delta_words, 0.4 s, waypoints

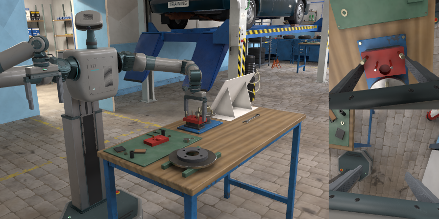R -531 324 1333, 0 100 0, -67 0 -75, 128. L 170 558 1820, 0 100 0, -75 0 66, 120. Base. Camera 621, -1 27 96, 100 3 0

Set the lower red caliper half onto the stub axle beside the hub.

R left 1 tipaway 0 L left 1 down 23 tipaway 0 close 10 B500500500
